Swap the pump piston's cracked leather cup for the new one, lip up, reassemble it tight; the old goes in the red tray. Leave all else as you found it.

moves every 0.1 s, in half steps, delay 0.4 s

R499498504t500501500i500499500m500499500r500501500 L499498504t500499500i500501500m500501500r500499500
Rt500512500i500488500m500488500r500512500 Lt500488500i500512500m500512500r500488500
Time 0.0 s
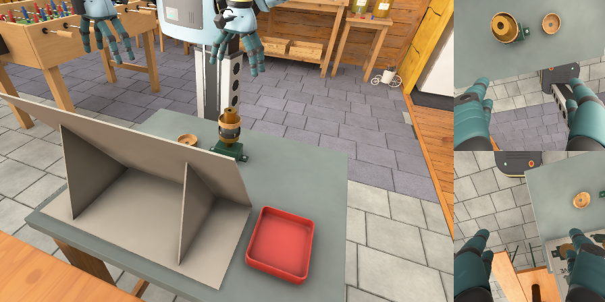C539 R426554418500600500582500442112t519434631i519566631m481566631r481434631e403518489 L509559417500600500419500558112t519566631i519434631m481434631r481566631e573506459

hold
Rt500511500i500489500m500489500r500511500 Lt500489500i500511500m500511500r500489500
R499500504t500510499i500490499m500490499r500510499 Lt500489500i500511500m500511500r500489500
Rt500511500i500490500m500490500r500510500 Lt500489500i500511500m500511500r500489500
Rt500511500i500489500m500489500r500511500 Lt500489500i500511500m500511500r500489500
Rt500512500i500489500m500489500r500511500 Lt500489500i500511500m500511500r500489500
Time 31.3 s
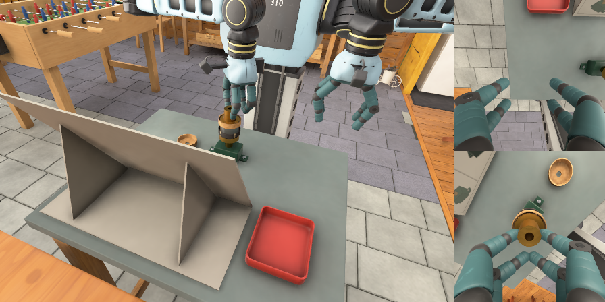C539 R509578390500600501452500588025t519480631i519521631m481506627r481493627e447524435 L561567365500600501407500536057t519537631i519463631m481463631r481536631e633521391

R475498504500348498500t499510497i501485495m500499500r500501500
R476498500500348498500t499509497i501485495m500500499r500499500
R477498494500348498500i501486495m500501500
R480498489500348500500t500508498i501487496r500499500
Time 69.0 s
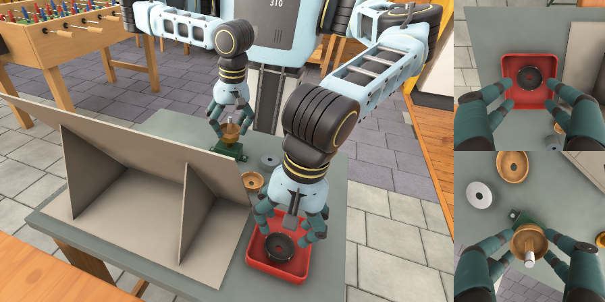C539 R505591388500600501403500477043t519470631i519529631m481529631r481470631e445533435 L529593316500600500407500537048t518532631i519468631m481468631r481532631e582528371

R497450504r500499500 L509502635
R493420503 L494502637
R483404503t500505500i500495500m500495500r500506500 L488504638
R451418504r500510500 L484504637
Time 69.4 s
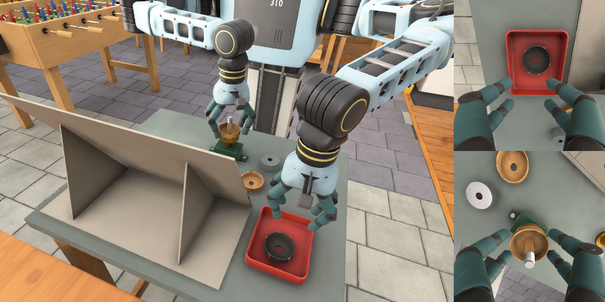C539 R505591388500600501403500477056t519463631i519536631m481536631r481464631e445533435 L537594326500600499407500537048t518532631i519468631m481468631r481532631e595524372

R416450507i500495500r500505500 L484504637e509486506
R387486508t500505500i500495500m500495500r500505500 L484502635e504490503
R377508511i500495500m500495500r500504500 L486504627e494488501
R379530511t500504500i500495500 L488514599e488500496
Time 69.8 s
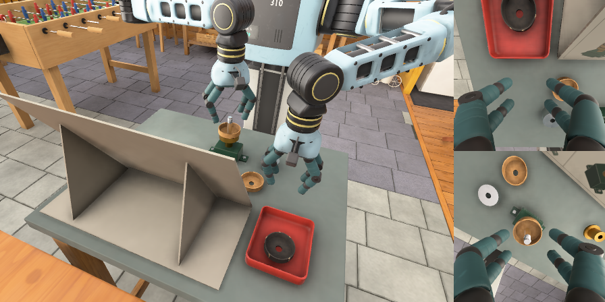C539 R504578388500600500403500477053t518465631i519535631m481535631r481465631e445528436 L536594349500600499407500537048t518532631i519468631m481468631r481532631e606522374

R385548510i500496499m500496499r500505499 L494526566e483504495
R391562509t500507499i500488498m500488498r500512497 L497524534e491510494
R394570507t500502500i500497500m500497500r500504500 Le492506497
R397572508t500506499i500491498m500491498r500508498
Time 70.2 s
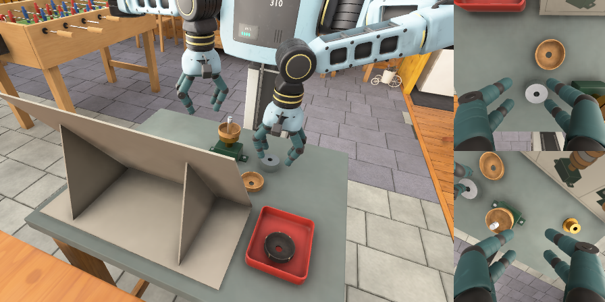C539 R485575389500600501403501477042t518471631i519529631m481529631r481472631e435527443 L533595370500600499407500537048t518532631i519468631m481468631r481532631e607520375

R405568509t500498501i500505501m500505501r500494501
R423558510r500494501
R444544507
R469526505m500503501
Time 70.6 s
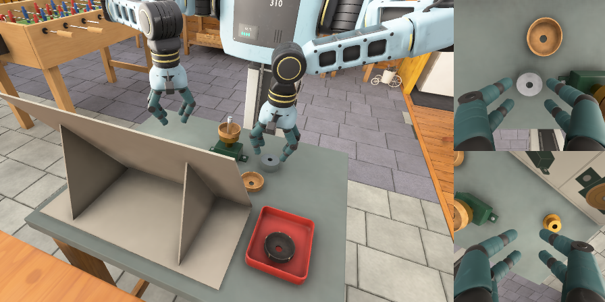C539 R465587389501600501403501477030t518476630i519522630m481522630r481479630e425533455 L532599376500600500407500537048t518532631i519468631m481468631r481532631e606521375

hold
hold
hold
hold
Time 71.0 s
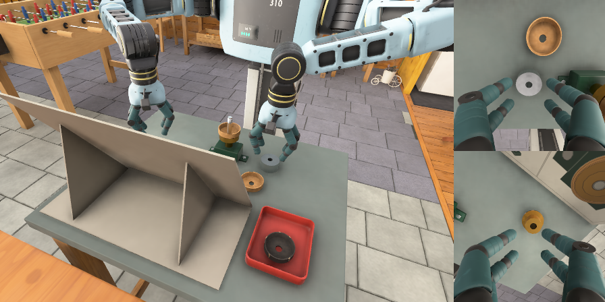C539 R454595390500600501403501477036t518474631i519526631m481526631r481474631e422536460 L532599376500600500407500537048t518532631i519468631m481468631r481532631e605521375

hold
R502498500
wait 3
L500518502
L500536500
L502548500
L502544500t500494500i500506500m500506500r500495500
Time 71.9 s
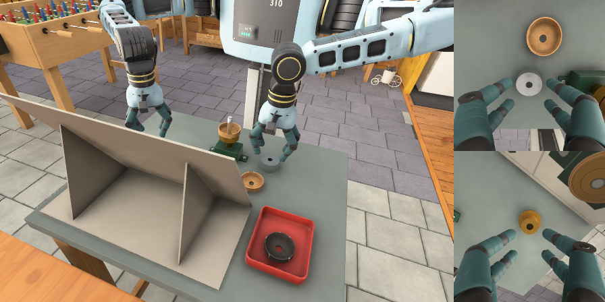C539 R453596390500600501403500477037t518474631i519527631m481527631r481474631e422536460 L532599376500600500407500537048t518532631i519468631m481468631r481532631e605521375

L502530502t500488500i500512500m500512500r500488500
Lt500488500i500512500m500512500
Lt500497499i500505499m500505499r500495499
L502500502500498500500t500491497i500514496m500515495r500486496
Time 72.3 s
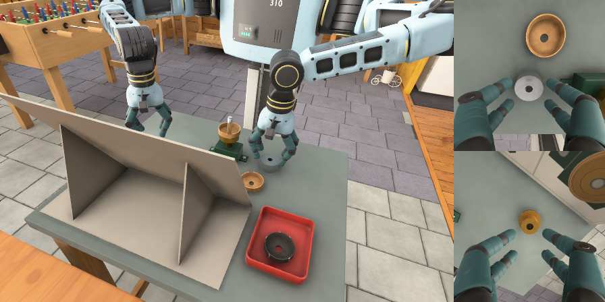C539 R453596390500600501403500477037t518474631i519527631m481527631r481474631e422536460 L532604376500600500407500537048t518532631i519468631m481468631r481531631e604524374

Lt500483493i500525490m500527489r500474490
Lt500479491i500531486m500532485r500469486
L500500502r500469486
Li500530486m500531485
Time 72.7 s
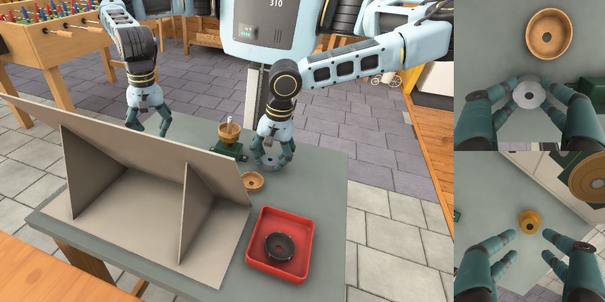C539 R453596390500600501403500477037t518474631i519527631m481527631r481474631e422536460 L532607376500600500407500537031t518523632i519476631m481476632r481524631e604525374

L500488502
L502468502
L500438502
R502498502 L497408504
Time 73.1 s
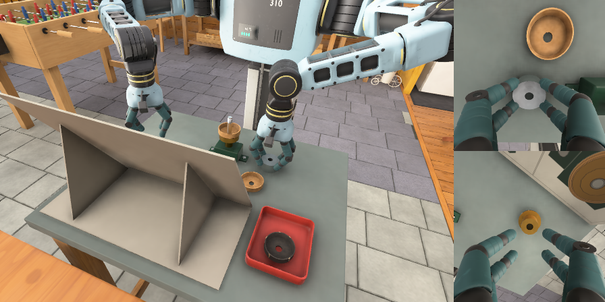C539 R453596390500600501403500477037t518474631i519527631m481527631r481474631e422536460 L532607376500600500407500536027t519521630i519478631m481477631r481522630e604525374

L489388506e507456509
L480380511e492450509
L467382517e477448506
L456388521
